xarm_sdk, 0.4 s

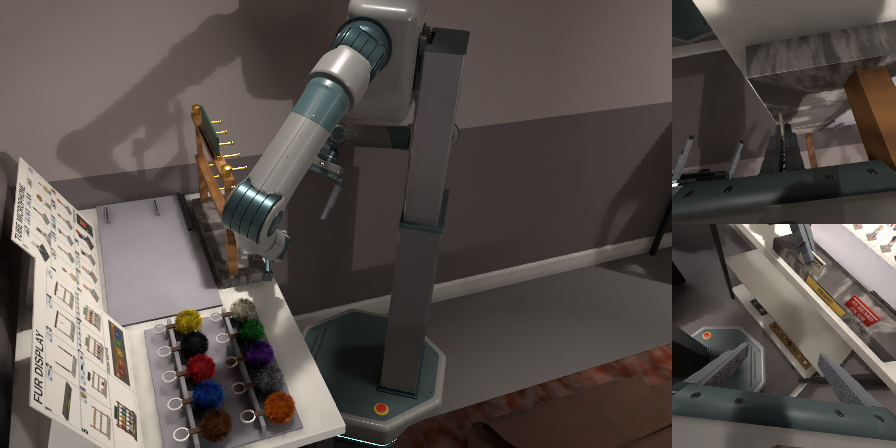R 260 -65 816, 24 55 -80, 96 -22 14, 128. L 352 182 834, 49 -71 -51, 82 57 1, 3. Base. Camera -170 1527 1828, 17 -82 -54, -97 -23 5
right.set_servo_cartesian([260.4, -64.7, 815.6, 170.1, -35.4, 82.9])
right.set_gripper_position(850)
left.set_servo_cartesian([352.1, 182.5, 834.0, 179.1, 59.6, 123.9])
left.set_gripper_position(21)
base.move(0.0, 0.0, 0.0)

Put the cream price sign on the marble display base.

right.set_servo_cartesian([260.3, -64.7, 815.6, 170.1, -35.5, 82.8])
left.set_servo_cartesian([352.0, 183.1, 831.0, 179.3, 59.6, 124.1])
left.set_gripper_position(2)
